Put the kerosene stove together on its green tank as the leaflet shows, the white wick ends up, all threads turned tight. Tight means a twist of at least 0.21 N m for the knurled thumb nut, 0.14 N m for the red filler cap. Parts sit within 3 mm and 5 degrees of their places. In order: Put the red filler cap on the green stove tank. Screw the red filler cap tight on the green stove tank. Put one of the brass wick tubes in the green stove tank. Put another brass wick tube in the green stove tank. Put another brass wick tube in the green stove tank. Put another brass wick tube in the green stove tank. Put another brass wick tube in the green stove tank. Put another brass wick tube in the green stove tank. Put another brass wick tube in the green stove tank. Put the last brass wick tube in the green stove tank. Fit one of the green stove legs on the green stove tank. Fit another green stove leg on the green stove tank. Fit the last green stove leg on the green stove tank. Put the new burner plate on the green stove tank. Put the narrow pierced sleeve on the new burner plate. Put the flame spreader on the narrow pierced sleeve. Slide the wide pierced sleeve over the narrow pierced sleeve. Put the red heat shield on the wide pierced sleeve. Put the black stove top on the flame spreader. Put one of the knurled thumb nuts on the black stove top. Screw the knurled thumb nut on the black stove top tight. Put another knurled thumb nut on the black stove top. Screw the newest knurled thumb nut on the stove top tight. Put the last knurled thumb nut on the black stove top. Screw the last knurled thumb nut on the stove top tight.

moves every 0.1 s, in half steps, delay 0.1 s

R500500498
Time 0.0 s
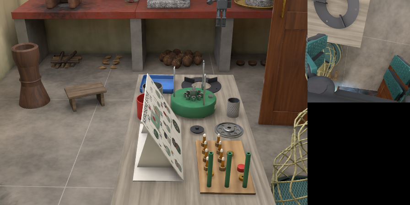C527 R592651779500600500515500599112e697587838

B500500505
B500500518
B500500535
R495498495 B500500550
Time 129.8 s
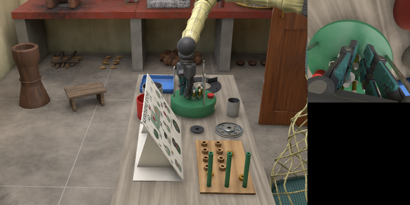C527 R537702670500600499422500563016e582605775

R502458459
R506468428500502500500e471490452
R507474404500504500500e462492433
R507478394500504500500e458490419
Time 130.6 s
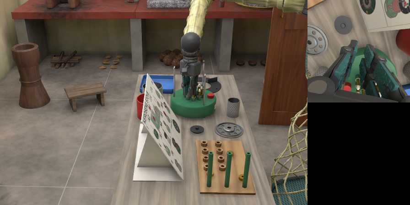C527 R539688638500600500425500566016e570599750

R509486390498504502540
R509488392498504502540
R509488392e480506402
R509490392500504500500
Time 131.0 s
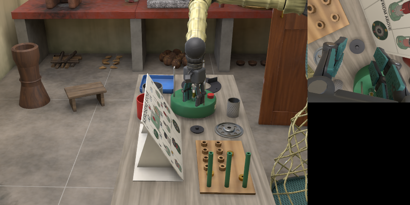C527 R541685611500600500427500569060e563598723

R509492392
R509490392498504500500
R509488392498504502500
R509490392498504502500
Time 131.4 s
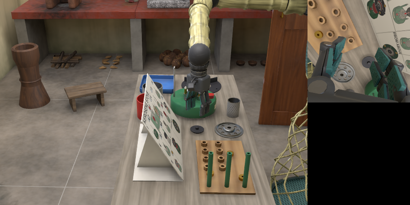C527 R543684590501600500429501570060e562599706

R509492392
R509494394500504500500
R509494394e517512395
R509494392498504502500e522514396
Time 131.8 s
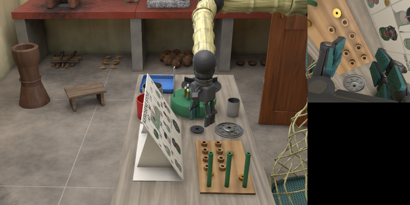C527 R545682567501600500431500572060e563599683

R509496392498504502500e526518397
R507496394498504502500e531516393
R508504402e535518404
R506506414498502502500e536516414
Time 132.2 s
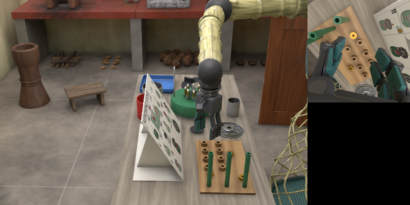C527 R547681543501600500433500574060e570603659

R503508439498504502500
R503512461
R499506480
R501510492
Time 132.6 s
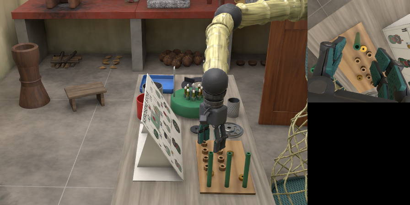C527 R548683528500600500435500576060e576606644

R500506498
hold
hold
R500502500500500500480
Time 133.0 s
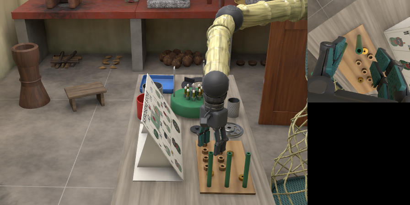C527 R549684527500600500435500576060e577607643

R500512500
R498526500
R498542502
R500550502
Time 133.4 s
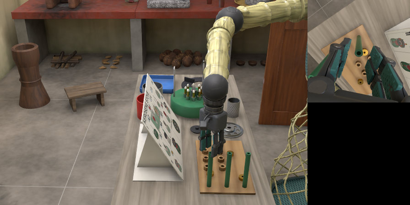C527 R548688527500600500435500576040e577609642

R502546500
R502534500
R500520500
R500512500
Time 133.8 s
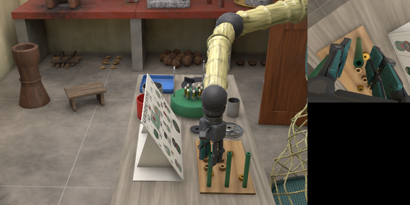C527 R549697527500600500435500576040e578615641

hold
hold
R500498500500500500460
hold
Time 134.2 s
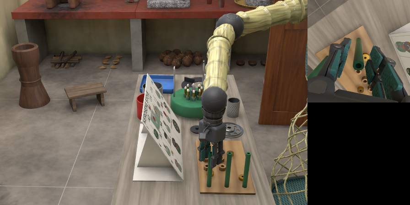C527 R548698527500600500435500576040e578616641

hold
hold
hold
hold
R500484500
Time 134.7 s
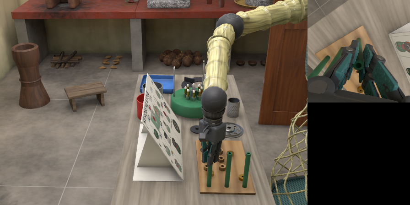C527 R548698527500600500435501576012e578616641

R500466500
R500452502
R499448510
R495448535
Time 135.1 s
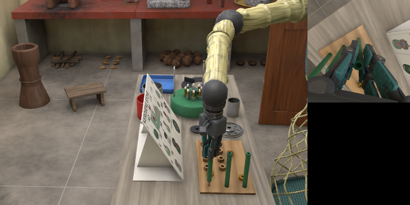C527 R548691527500600499435500576012e577612642

R491452562
R485454583
R485456595
R483458597
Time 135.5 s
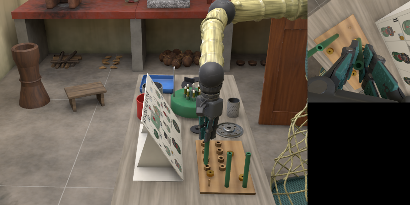C527 R546680542499600499435500576012e571604656

R484462599
R484462601
R484464599
R484464599
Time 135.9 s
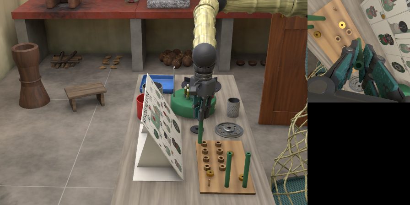C527 R542672563499600499435500576012e565596678

R484464599
R484464601
R484464603
R484466601
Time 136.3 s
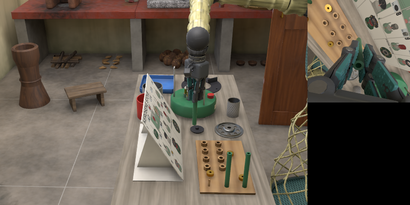C527 R538663588499600499435500576012e563589706

R484468601
R484466601
R484466601
R482468603e517494593
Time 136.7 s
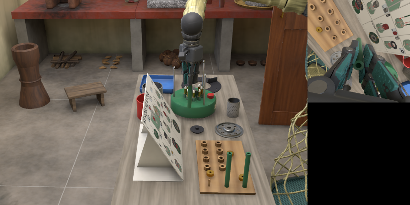C527 R535657607499600499435500576012e565586721

R484468601
R484470603
R484470601
R484468601
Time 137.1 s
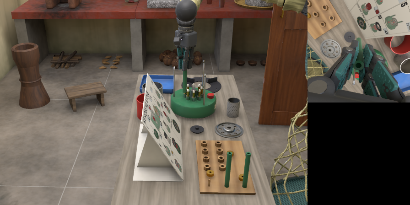C527 R531650630499600499435500576012e569583742

R482468603
R484470603
R484472601
R484472601e539504573
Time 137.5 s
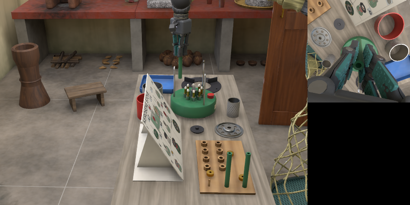C527 R528643652500600499435500576012e577581760

R484476599
R485482595
R488486585
R491494564
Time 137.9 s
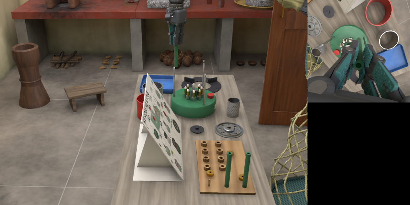C527 R524638674500600499435500576012e586582775

R493502539
R496508517
R499510504
hold
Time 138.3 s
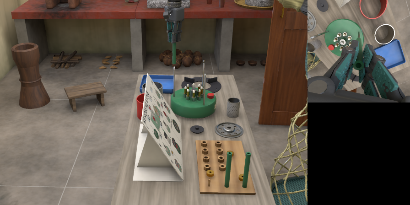C527 R523639682500600500435500576012e590583782

hold
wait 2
R502500498
R501500496
hold
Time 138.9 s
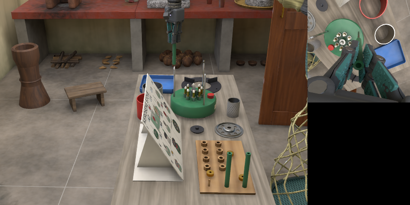C527 R523640682500600500435500576012e590583782

hold
hold
R502500500
R502504500
R502508500
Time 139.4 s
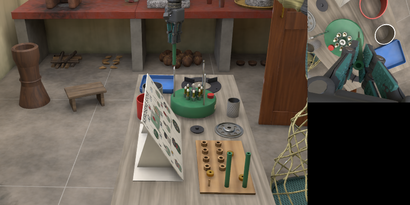C527 R523640682500600500435500576012e590583782

R502510500
R502510500
R500510500
R500510500
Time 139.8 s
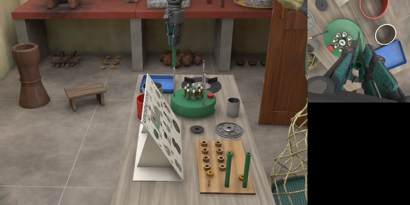C527 R523643682500600500435500576012e590584782

R500510498
R502506498
R502502500
hold
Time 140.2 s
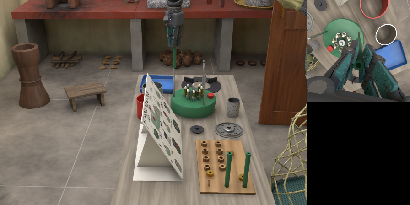C527 R523644682500600500435500576012e590585782

hold
hold
R500516498
R500536498e496520501
R500562500e494534501
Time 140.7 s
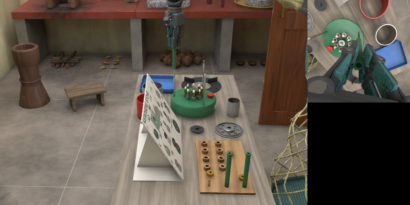C527 R523646682500600500435500576012e590585782

R500582500
R500592500
R502594498
R502588498
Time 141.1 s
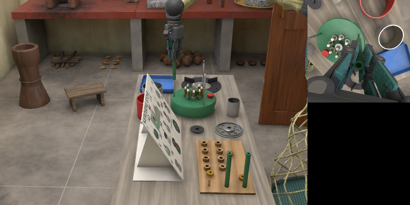C527 R523663682500600500435500576012e588593782

R500580500
R500562500
R500544500
R500524498
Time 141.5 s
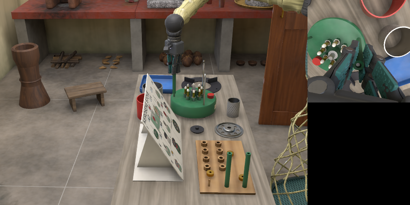C527 R523680682500600500435500576012e587599781

R500512498
Re500512502
R500502498
hold
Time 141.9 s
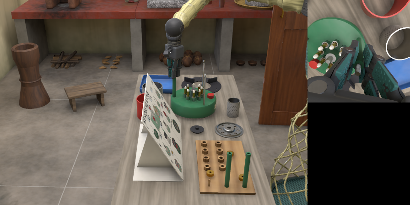C527 R523684682500600500435500576012e587601781

hold
R500500498500500502520
hold
R502500500500500500500
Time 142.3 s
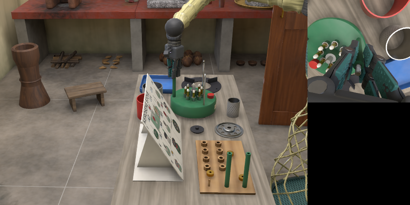C527 R523684682500600500435500576018e587601781

hold
R502496500
R500484500
R500464498
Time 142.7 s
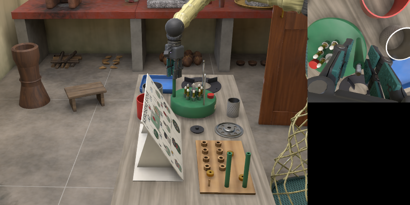C527 R523684682500600500435500576032e587601781

R500440498
R501426496
R505432481
R510448458500502500500
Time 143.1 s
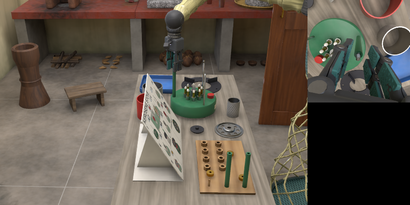C527 R523673682499600500435500576032e588596782

R518468429502506500500
R525482406502506500500e464490443
R528492395500506498500
R527500393500506498500
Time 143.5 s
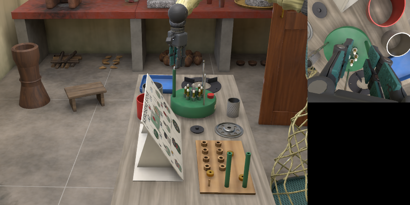C527 R526664668499600500437499578032e583592773

R528504395500506500500
R530508395500506500500
R528510395498508500500e465504422
R528512395498508500528e466508418
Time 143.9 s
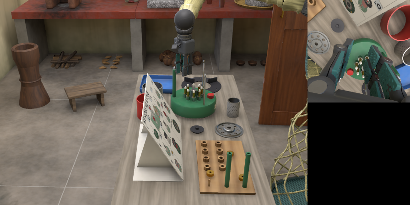C527 R533665645500600501441500581032e574590756

R528512397500506500500e470504417
R528512397500506502500e474504415
R528514395498506502500e475508411
R528516395498506500500e479508410
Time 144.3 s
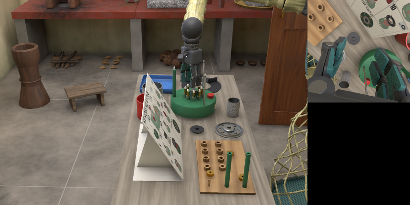C527 R539668622500600501445499584060e567591737

R526516397498506500500e483506407
R528518397500506500500e487510405
R528516397500506500500e489514407
R528518397498508500500
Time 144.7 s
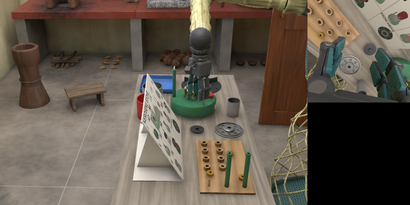C527 R545672599500600500450500586060e563593716

R526516397498508502500
R526518399498506502500
R528516397498506500500
R528518397500506500500
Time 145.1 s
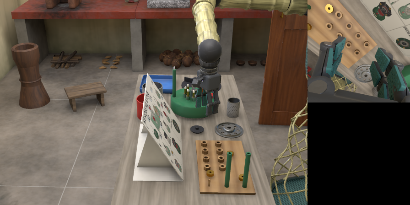C527 R551676576500600500454500589060e562596694

R528518397500506502500
R528516397498506502500
R528516397498506502500
R524516402498506502500
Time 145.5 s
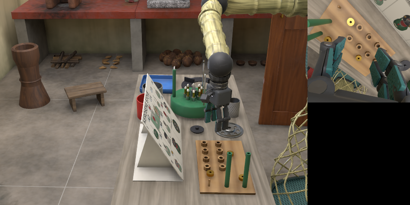C527 R557680554500600501459500591060e566599671

R523516408498506500500
R522514416498506500500
R517510437
R512506456498502502500
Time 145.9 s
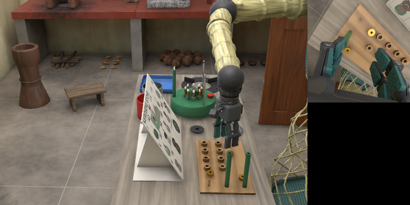C527 R563683531500600500463500593060e574604648

R505504475
R502502488500502500500
hold
hold
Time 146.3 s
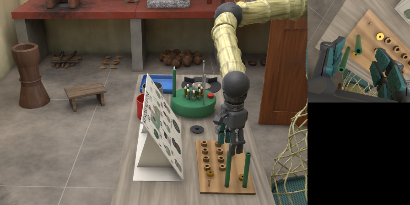C527 R565684526500600500464500593060e576605644

R500500500
hold
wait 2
R500500502
hold
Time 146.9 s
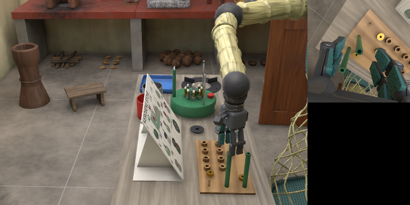C527 R565684526500600500465500594060e576605644

R500500502
hold
hold
R500512500500500500480
R500528500
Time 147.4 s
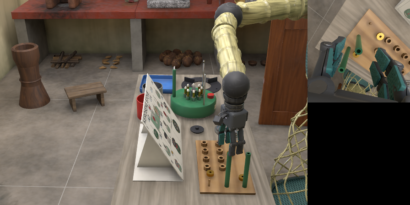C527 R565684526500600500465500594060e576605644

R502542500
R502548500
R500544500
R500534500
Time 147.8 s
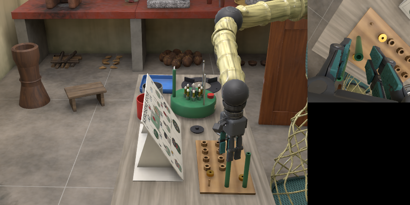C527 R565694526500600500465500594040e577611643

R500520502
R500512502
hold
hold
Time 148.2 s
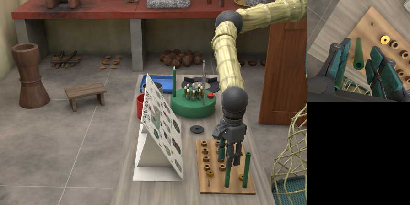C527 R565698526500600500465500594040e577613643

R500500500498500500460
hold
R500498500
hold
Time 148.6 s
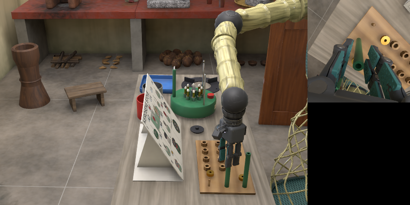C527 R565698526500600499465501594022e577613643

hold
hold
R500500500
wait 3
R500482500
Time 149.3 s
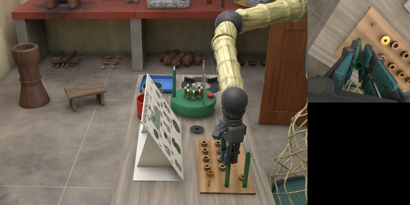C527 R565698526500600500465500594011e577613643

R500464500
R500452502
R501446510
R499444535500502500500
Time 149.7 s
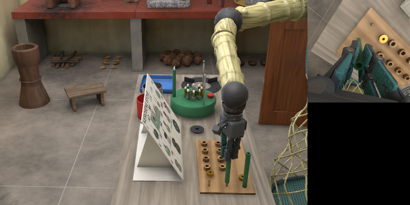C527 R565692526500600499465501594011e576609644

R497448561502506500500e472468562
R496450583502506500500
R495452596500506498500
R496450598500508498500
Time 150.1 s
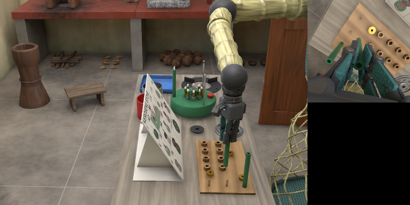C527 R564681538499600500468500595011e570601657

R496456600502508498500
R496458598502508498500
R494458600502508498500
R496460602502508498500
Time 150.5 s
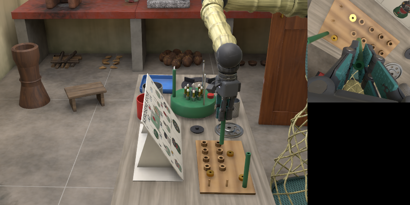C527 R563670562499600499474501596011e564591685

R496460602502508498500
R496460602502506498500e497476595
R494460600502508500500e502478597
R494462602502508500500e506478600
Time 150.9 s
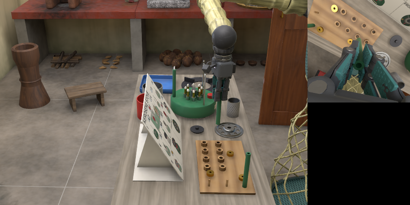C527 R562662582499600499478501598011e563586702

R496464602502508498500e512478597
R494460602502508498500e516480601
R496462602502508498500
R494464602502508498500
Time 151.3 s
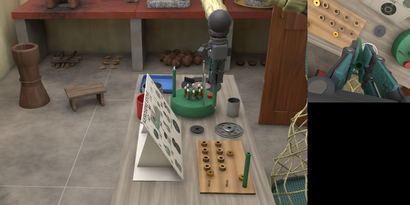C527 R561652607499600499485501599011e567581730

R495464604502508500500
R496464604502508500500
R496464604502508498500e536496598
R496466602502506498500
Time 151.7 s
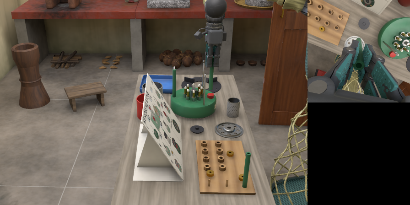C527 R560645629499600499491501600011e574578752

R494470602502508500500
R495476596500508500500
R496482585500506498500
R497494565502504498500
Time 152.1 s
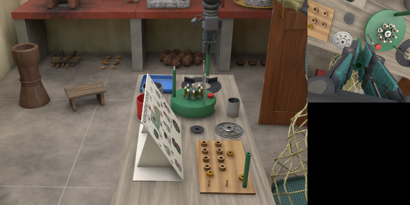C527 R559639648499600499496501600011e582577767

R498504541502504500500
R499510518
R499510504
hold
